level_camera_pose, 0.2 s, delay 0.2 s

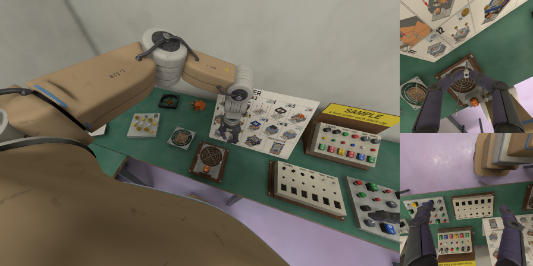R 439 332 -19, 0 100 0, -88 0 47, 126, tips 0 -74 146, 0 74 147. L 124 524 331, 5 100 5, 66 0 -76, 8, tips 0 12 145, 0 -12 146. Base. Head 28 55. Camera 644, 0 82 57, 100 0 0
R610583245500600500412500547126t500500500i500500500 L531631333505600505566500424008t500500500i500500500 B500500500 E500500

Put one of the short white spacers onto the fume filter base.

L531632332505600504566500424000t500490496i500514494
